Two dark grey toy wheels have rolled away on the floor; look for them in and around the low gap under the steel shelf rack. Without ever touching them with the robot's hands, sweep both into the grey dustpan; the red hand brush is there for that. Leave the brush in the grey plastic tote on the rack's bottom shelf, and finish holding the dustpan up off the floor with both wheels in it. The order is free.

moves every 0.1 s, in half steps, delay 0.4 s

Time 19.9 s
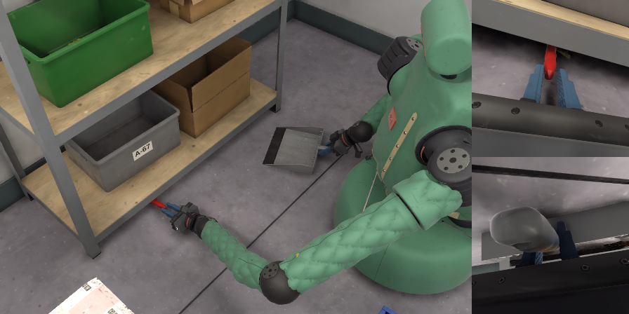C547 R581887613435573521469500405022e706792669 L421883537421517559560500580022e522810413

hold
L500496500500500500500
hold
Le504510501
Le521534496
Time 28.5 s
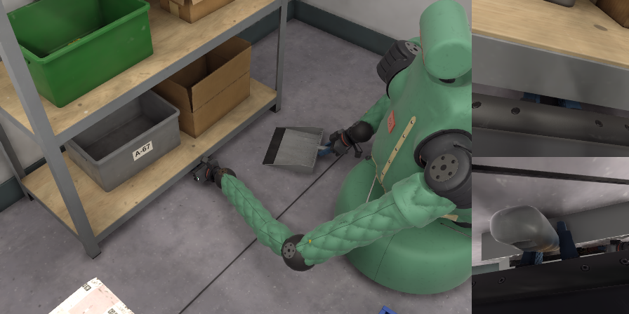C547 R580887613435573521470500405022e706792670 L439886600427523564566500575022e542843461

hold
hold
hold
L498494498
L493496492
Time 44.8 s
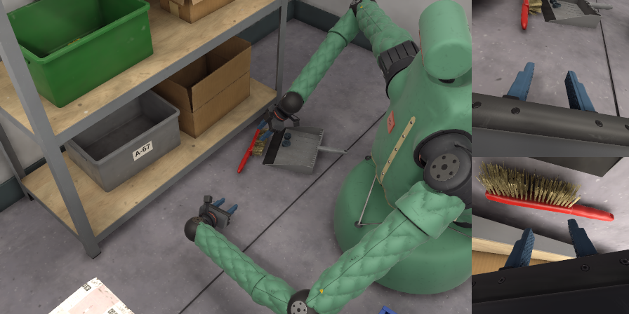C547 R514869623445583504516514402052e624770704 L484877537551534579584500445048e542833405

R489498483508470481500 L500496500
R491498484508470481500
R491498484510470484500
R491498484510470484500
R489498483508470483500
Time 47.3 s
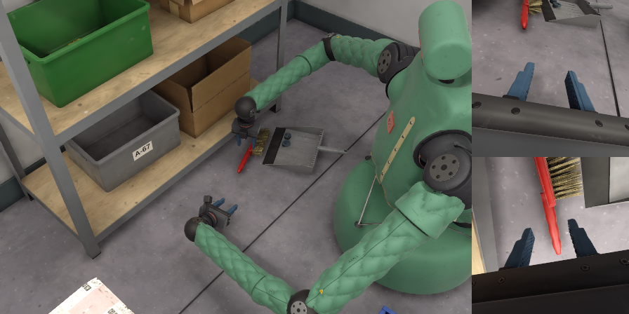C547 R501874608501600504594500467052e595804688 L484877537551534579584500445048e542833405

R500522500
R502508500
hold
hold
R500496500500500500460
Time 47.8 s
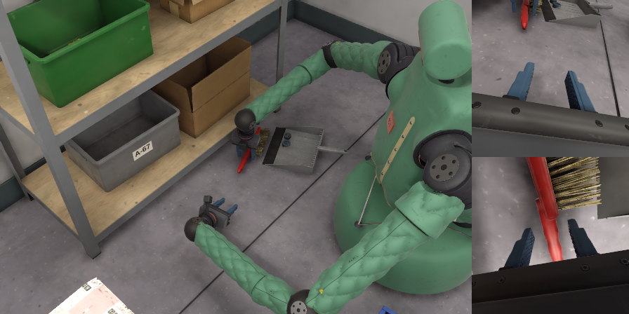C547 R501889608501600503594500467052e596811685 L484877537551534579584500445048e542833405

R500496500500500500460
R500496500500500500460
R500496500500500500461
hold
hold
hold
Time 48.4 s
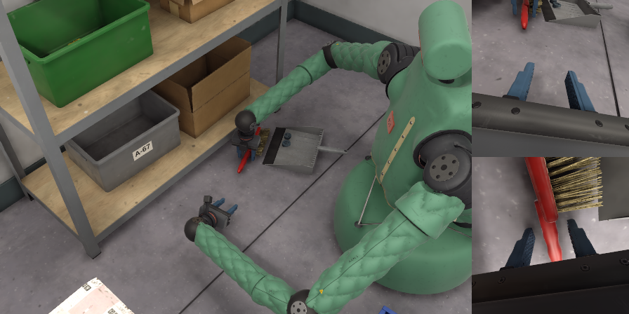C547 R501890608501600503594500467039e596811684 L484877537551534579584500445048e542833405

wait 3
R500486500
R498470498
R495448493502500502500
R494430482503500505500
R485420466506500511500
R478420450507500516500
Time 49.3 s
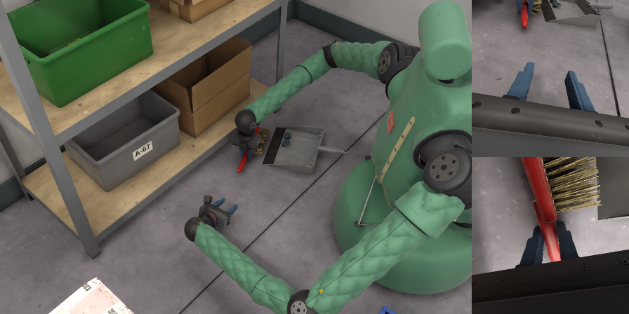C547 R501889608501600503594500467021e596811685 L484877537551534579584500445048e542833405

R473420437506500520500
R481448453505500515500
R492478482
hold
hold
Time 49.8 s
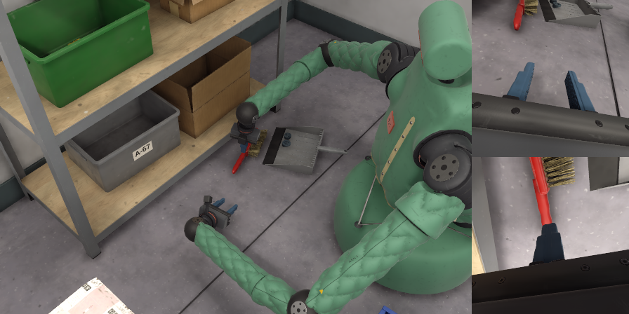C547 R496868598489599507593512467000e590810683 L484877537551534579584500445048e542833405

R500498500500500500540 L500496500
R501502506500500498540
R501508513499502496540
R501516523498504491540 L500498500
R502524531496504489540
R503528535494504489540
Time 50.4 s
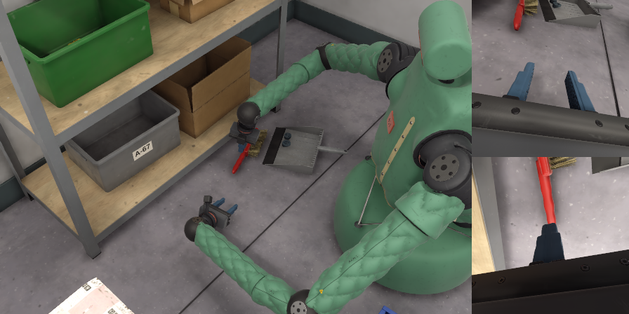C547 R495866595487599508593515467000e589811682 L484877537551534579584500445048e542833405

R503530535494504489525
R504536531496504489500
R503544523498502491500
R501550515499502496500
R501552506
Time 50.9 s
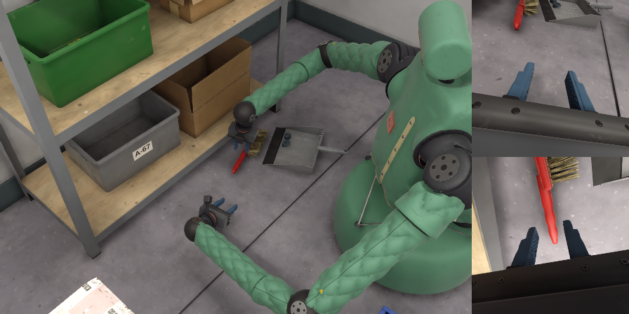C547 R496873603496600505593506463052e591809684 L484877537551534579584500445048e542833405

R502546502
R500536502
R500524500
R502514500
R500504500
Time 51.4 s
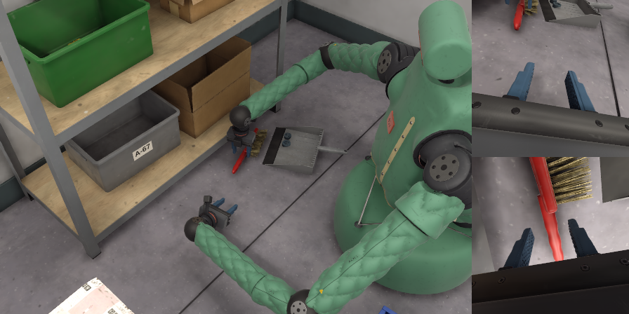C547 R496886607501600503592500462052e593813682 L484877537551534579584500445048e542833405

hold
hold
R500496500500500500460
R500496500500500500460
R500496500500500500460
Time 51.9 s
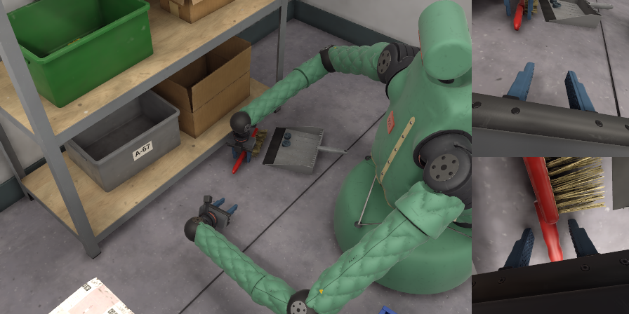C547 R496891607501600503592500462052e593814682 L484877537551534579584500445048e542833405

R500496500500500500477
hold
hold
hold
hold
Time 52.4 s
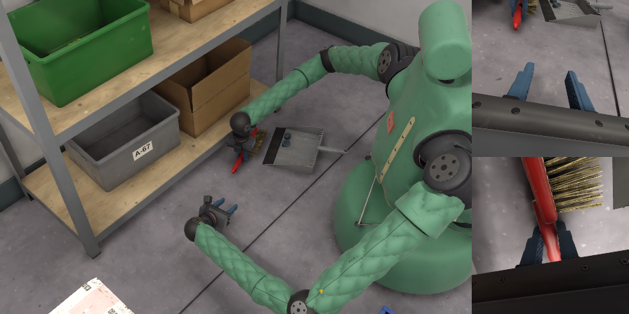C547 R496891607501600503592500462022e593814681 L484877537551534579584500445048e542833405

R502490498
R505480497
R507466495502500500500
R510454490
R510442484502500500500
R505436477503500503500
R494430462504498509500
R484428450507498516500
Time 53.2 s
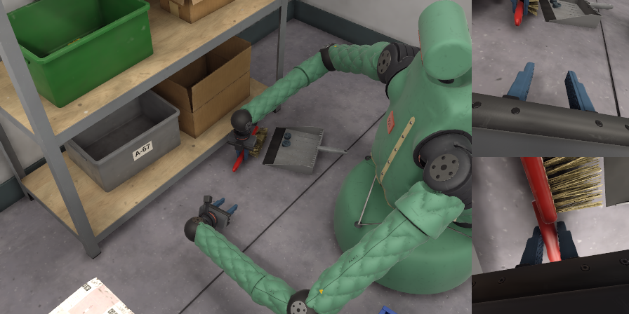C547 R498885606501600503592500462022e594812683 L484877537551534579584500445048e542833405

R477422436508498520500
R471416426509498524500
R469418424509498524500
R467420423509498524500
R467418423511498525500
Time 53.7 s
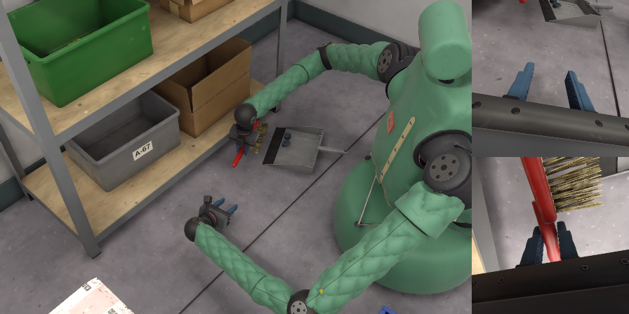C547 R496870596492599506592510462022e590811682 L484877537551534579584500445048e542833405

R469418424511498527500
R469418424509498526500
R467416423509498526500
R463416423511498525500
R461422426511498525500
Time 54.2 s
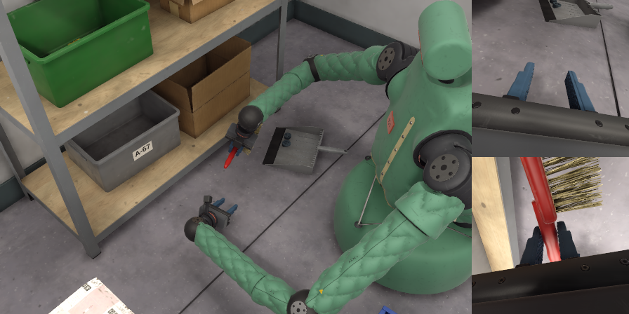C547 R487846574466593515587537467022e572820669 L484877537552534579584500445048e542833405

R449430430511496527500
R434438437511496527500
R418446444510498529500
R409450446510498529500
R403454449510498529500
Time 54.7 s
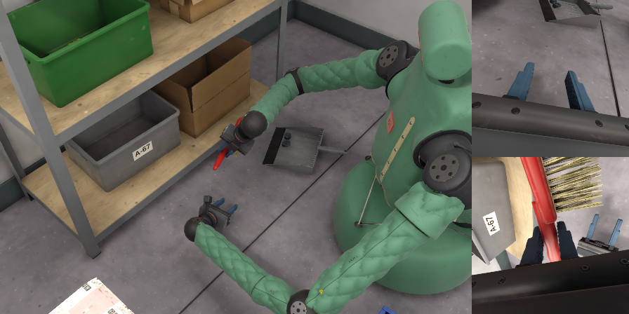C547 R476826554445581521576559473022e551822651 L484877537552534579584500445048e542833405

R403456449510498529500
R401454448510496529500
R405456449510496529500
R413460455511498527500
R432466463508498522500
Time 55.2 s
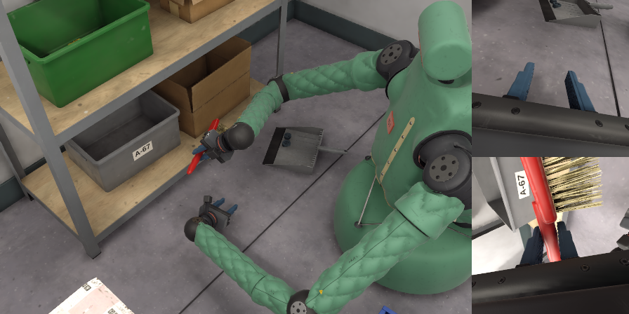C547 R451813538426561526558579480022e534818635 L484877537551534579584500445048e542833405

R452474474505498515500e477486475
R472484486504500509500
R487492495
hold
hold
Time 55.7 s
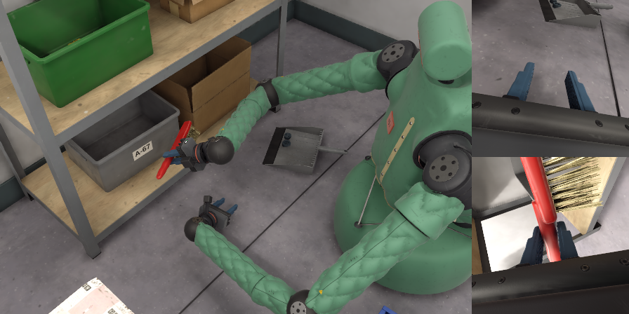C547 R431804527414542528540591487022e523813624 L484877537552534579584500445048e542833405

hold
R500496500
R498496502
R490496508
R479496520
R459496538
R441496555
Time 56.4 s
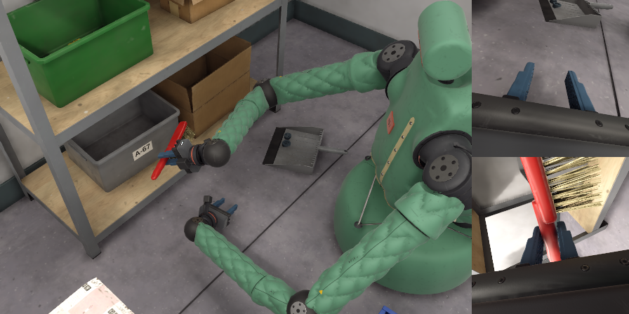C547 R429804527413541529539591487022e522812623 L484877537551534579584500445048e542833405

R429494567
R421494575e504476531
R416494578e502474531
R418494577
R418494577
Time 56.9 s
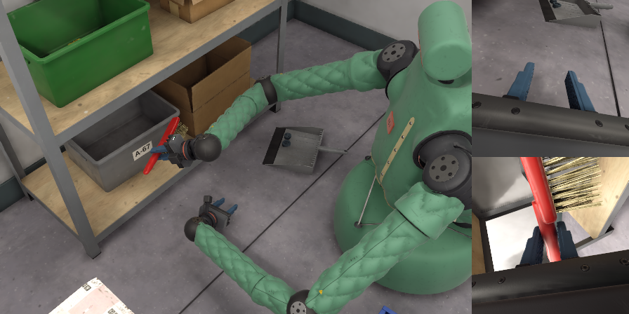C547 R418804536413541529539591487022e523809628 L484877537551534579584500445048e542833405

R416492578
R416492578502498500500
R421494575
R421494573502500498500
R426496568501502496500e484478490
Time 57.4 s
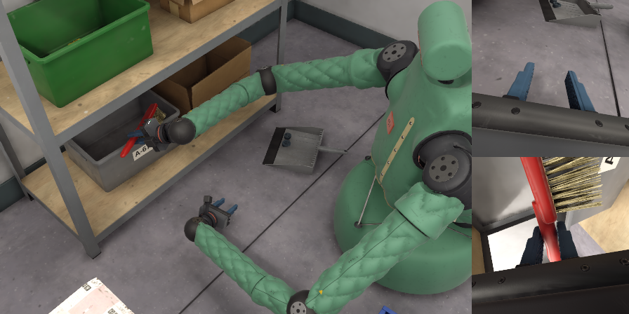C547 R395804556413541529539591487022e523803635 L484877537551534579584500445048e542833405

R441504557498500491500e482480488
R454516545495500485500e483484484
R472528527490500478500e482488480
R487534512490500471500
R494540509489500467500
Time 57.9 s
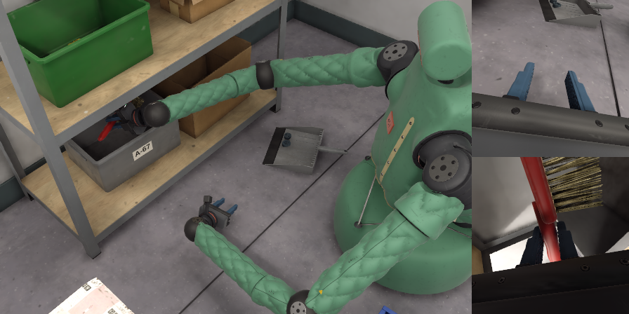C547 R374804576414543528541590487021e520796635 L484877537551534579584500445048e542833405

R497538505489500467500
R499540506487500466500
R499544504487500466500
R501552504489500467500
R502560500491500465500
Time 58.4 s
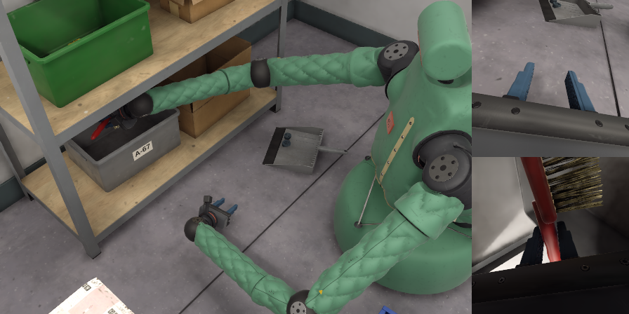C547 R367815582427565522561576479021e516793630 L484877537551534579584500445048e542833405

R502570502491500465500
R504582501491498465500
R506590499493498468500
R506586499494500470500
R504576499497500475500
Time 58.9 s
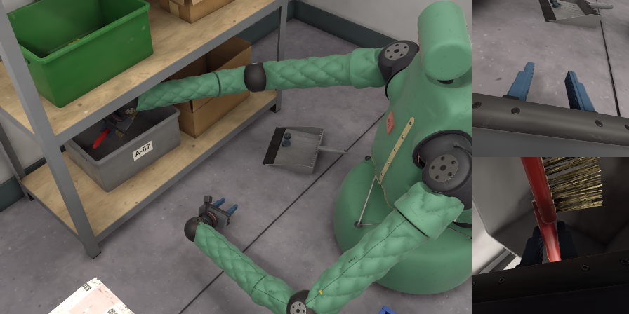C547 R367831583452587513582550471021e510792619 L484878537551534579584500445048e542833405

R504562499497500483500
R504540501500500492500
R504528501
R502514500502500498500
R502504498
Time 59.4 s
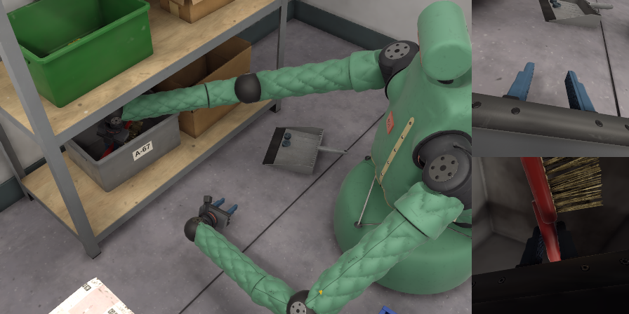C547 R368855583477597505592523469021e504791601 L484878537551534579584500445048e542833405

R502496498
hold
hold
hold
R502496500500500500526
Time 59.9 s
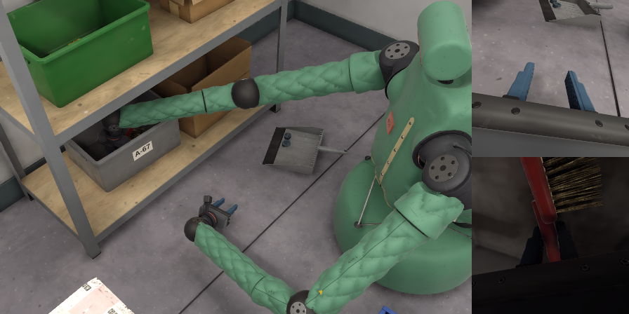C547 R368861583480598505593520469021e503791597 L484877537551534579584500445048e542833405

hold
hold
hold
hold
hold
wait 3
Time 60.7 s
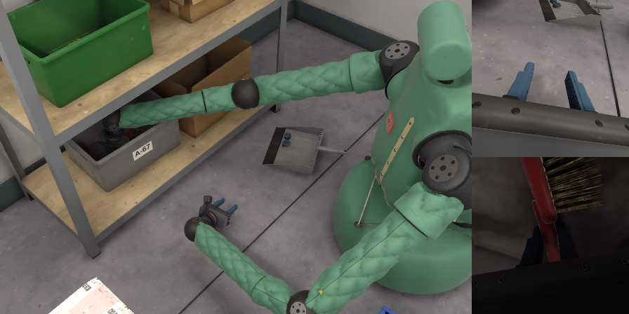C547 R368862583480598504593520469021e503791597 L484877537551534579584500445048e542833405

hold
R504490501
R506480499
R506464499501500504500
R505444497502500509500
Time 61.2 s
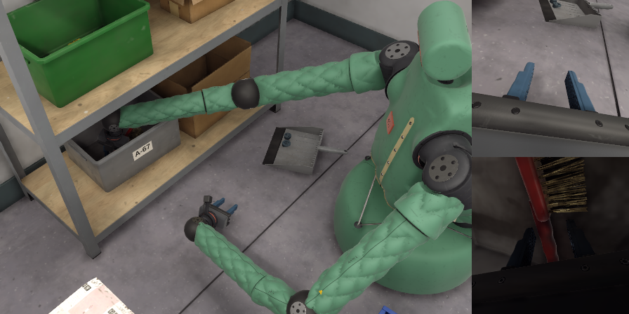C547 R368862583480598505593520469047e503791597 L484877537551534579584500445048e542833405

R504424499503502513500e513500546
R500406500506502522500e517498557
R496398501508502528500e520498558
R496396501507500532500
R495404503508500530500
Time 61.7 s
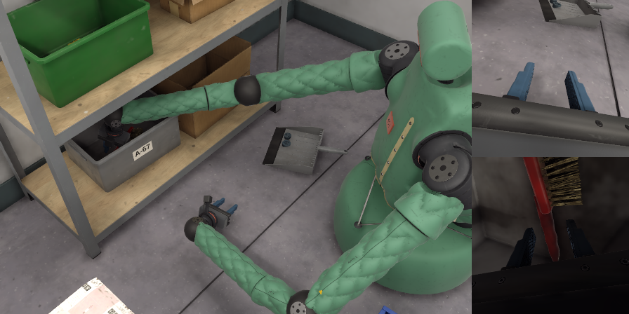C547 R369853583476597506592525469047e505792604 L484878537551534579584500445048e542833405

R495420503507502524500
R496444499504502517500
R498468502502500511500
R500486500
hold
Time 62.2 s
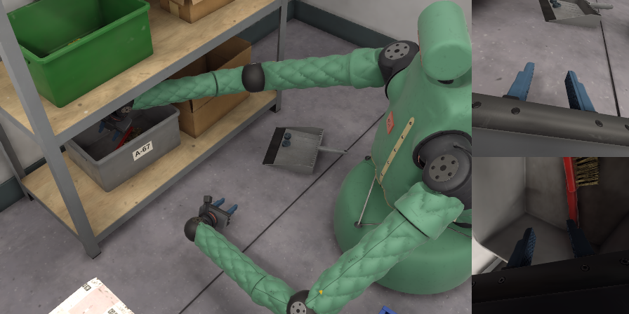C547 R368828583452587513582549471047e511791621 L484877537551534579584500445048e542833405

hold
hold
R502490498501500504500
R503482497504500509500
R505472495508500518500
R506464493511500525500
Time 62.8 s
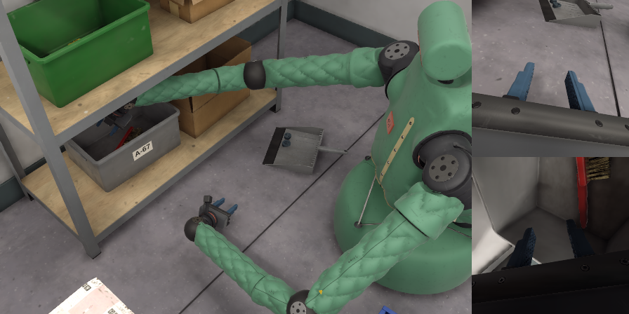C547 R367822583447583514578555471047e512790624 L484877537552534579584500445048e542833405

R508458491513500527500
R509452488512502531500
R521454488510504531500
R538462486507504526500
R562474489498506518500
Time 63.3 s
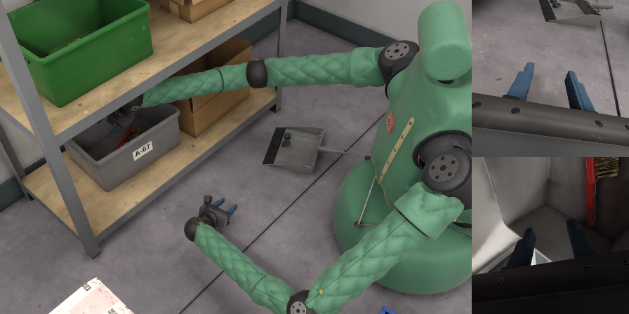C547 R368817582437575518571566474047e514792629 L484877537551534579584500445048e542833405

R584484489491510514500e542530542
R601492489486512509500e546532543
R609496486482514506500e549536541
R614498485481514504500
R615498488481514504500
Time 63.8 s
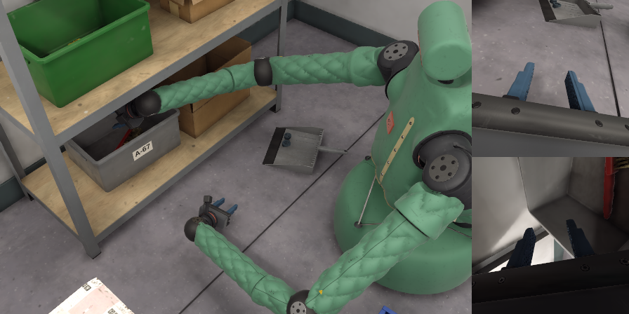C547 R377808579422557525552582477047e521796637 L484877537551534579584500445048e542833405

R615498488483514504500
R611500489483516504500
R613504487481516504500e548530526
R608506492483514504500
R606516500483512503500
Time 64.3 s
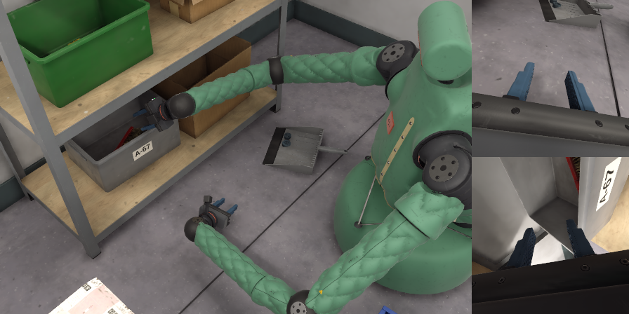C547 R409807576421556526542580456047e537806651 L484877537551534579584500445048e542833405

R604530512483512503500
R595544522485512503500
R592554530487510503500
R591560534487510503500e586512549
R593560534487510503500
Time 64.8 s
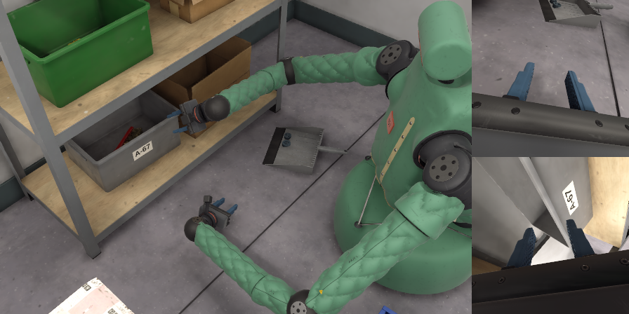C547 R435809574422556526533573440047e549812658 L484877537551534579584500445048e542833405

R589558533487510501500
R591560536487510501500
R589558535489510504500
R589558535489510504500e585482543
R589558533487510503500e581474542
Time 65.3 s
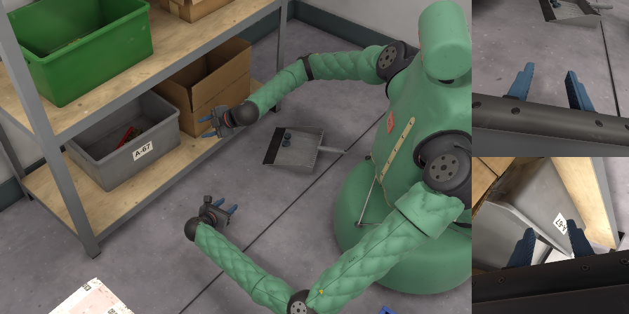C547 R460823582422557526524565428047e570816671 L484877537551534579584500445048e542833405

R591558534487510503500e579468541
R589558533487510503500
R591556534487510503500
R591554534487510503500
R593550534485512503500
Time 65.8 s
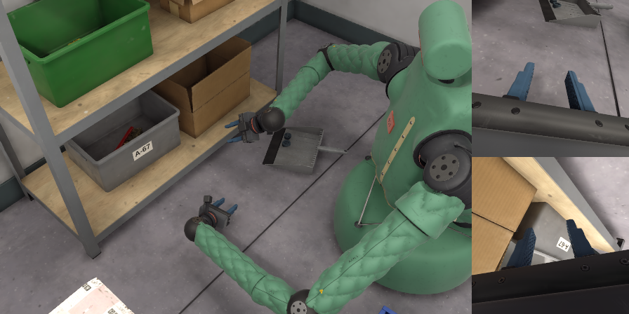C547 R487841593423558526514556418047e598810686 L484877537551534579584500445048e542833405

R595542535481516504500
R601534534476518507500e548430533
R603528534474520507500
R603526534474520507500
R606526533472520508500
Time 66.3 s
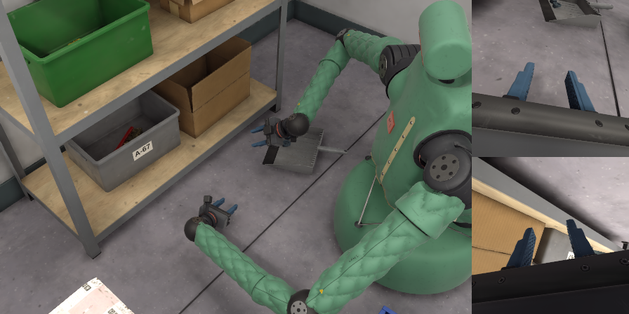C547 R510855601423559526505546411047e614800693 L484877537551534579584500445048e542833405

R606526533472522508500
R604524532474520507500
R600524528476518507503
R597524516480516506500
R589522505485512503504
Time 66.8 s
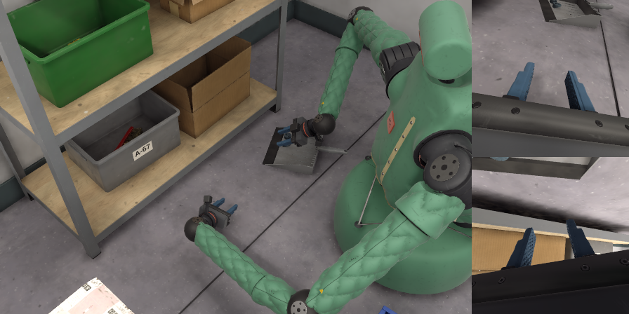C547 R537864611424560525486522404047e624779702 L484877537551534579584500445048e542834405

R581520493
R575518483498502500500
R567516482500502500500
R557514481
R544510485
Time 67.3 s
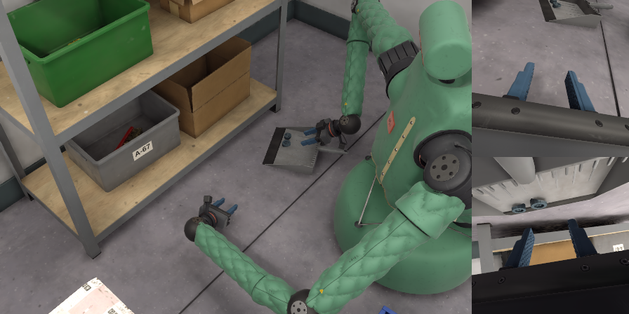C547 R566872616424561524470500405051e628767704 L484877537551534579584500445048e542834405

R527504489
R513500495
hold
hold
hold
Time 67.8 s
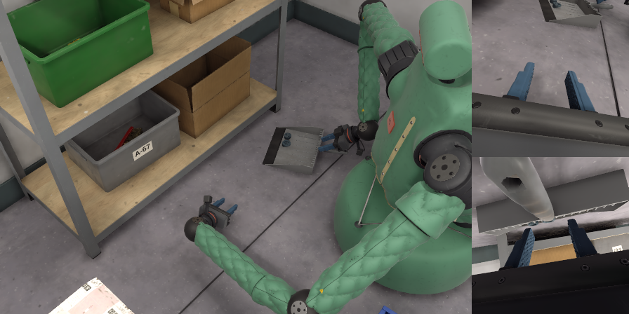C547 R581876612425561525469500405051e635774703 L484877537551534579584500445048e542834406

R500508500499500496500
R500520502497500493500
R495532503494500489500
R493542505495498485500
R491536506497498487500
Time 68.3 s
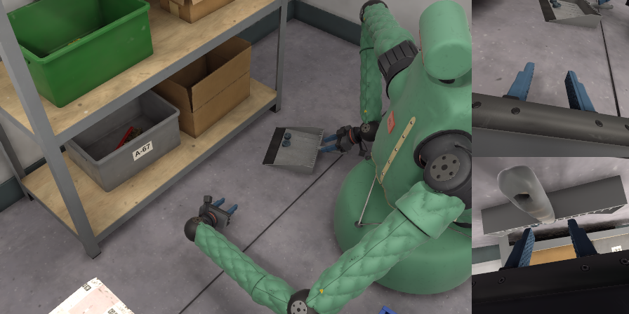C547 R582877612425562524469500405051e636775703 L484877537551534579584500445048e542834406

R487526505498500491500
R487512503
R493504503
hold
hold
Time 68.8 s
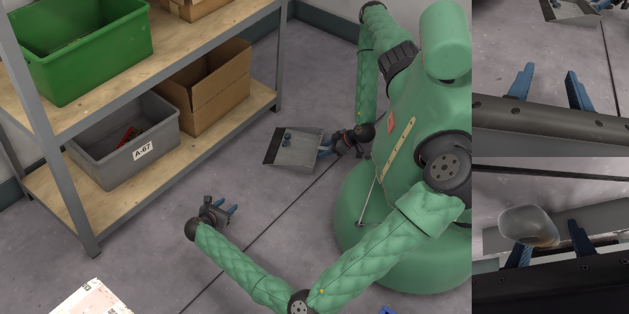C547 R580886613432570522470500405052e635776702 L484877537551534579584500445048e542834406

R498496500500500500460
R498496500500500500460
R500498500500500500460
R502498500500500500472
hold
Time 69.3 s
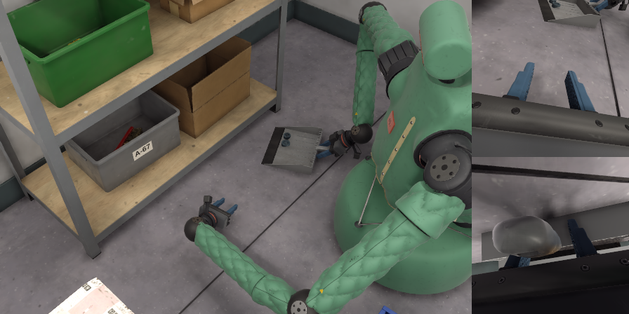C547 R579887613432570522469500405050e635777702 L484877537551534579584500445048e542834406

hold
R500498500
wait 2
R500496500500500502500
R500492500501500504500
R498484500502500511500e498502500
R496478501505500515500
R496474501506500518500
R494470501506500520500
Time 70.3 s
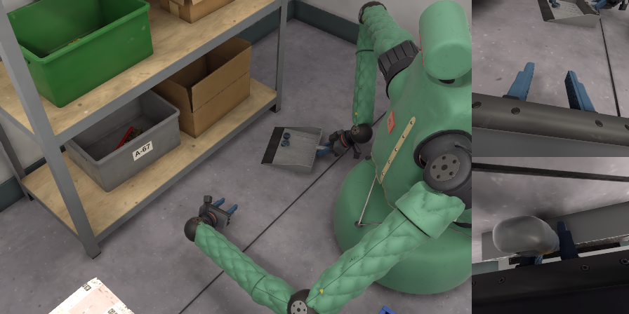C547 R579887613432570522470500405022e635776702 L484877537551534579584500445048e542834406

R493468503506500520500
R493470503508500518500
R493474503507500516500
R494478501503500513500
R496486501502500509500
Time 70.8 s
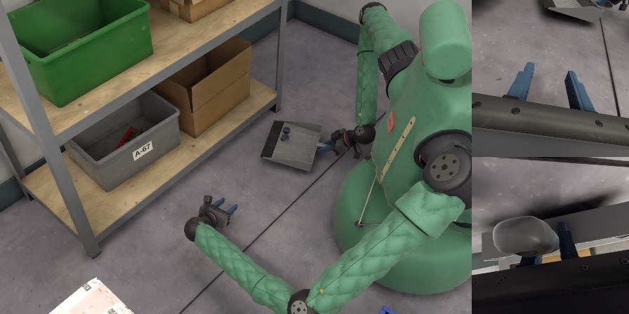C547 R578881613423559524470499405022e636777702 L484877537551534579584500445048e542833406

hold
hold
hold
R500492500 L500492500
R500480500e500488500 L500482500e500486502
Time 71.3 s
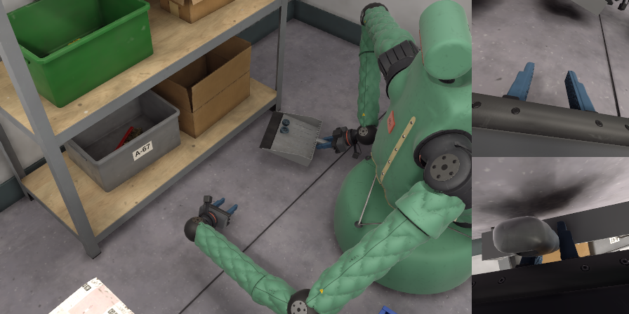C547 R576877614418550526470500405022e637778702 L484877537551534579584500445048e542833406

R500466500e502472498 L500466498e500470502
R500452500e500460500 L500452498e500460502
R500446500e498456502 L502448500e500458500
R500448500e498456502 L502450500e500460502
R502454500501500504500e502462498 L500456500e499460504
R500456500e502462498 L500458500e499460504
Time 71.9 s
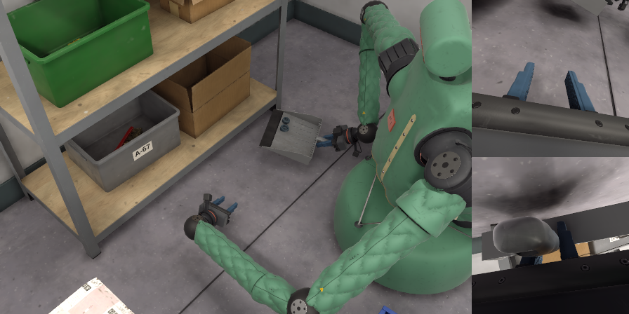C547 R576873614418551526470500405022e636774702 L484874537551534579584500445048e542830405

R500452500e502460500 L500452500e499458504
R500454500e502460500 L500456500e501460504
R502456498e504462499 L500458500e501460504
R500464498e507468497 L502466500e501462506
R500480500e507482497 L500480500e501476506
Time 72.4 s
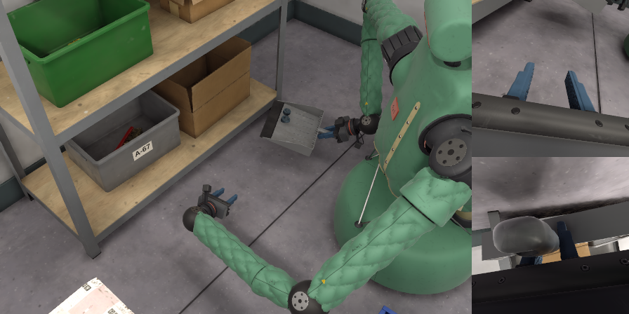C547 R576859614417550526470499405022e636760702 L484860537551534579584500445048e542816405

Re504496499
hold
hold
hold
hold
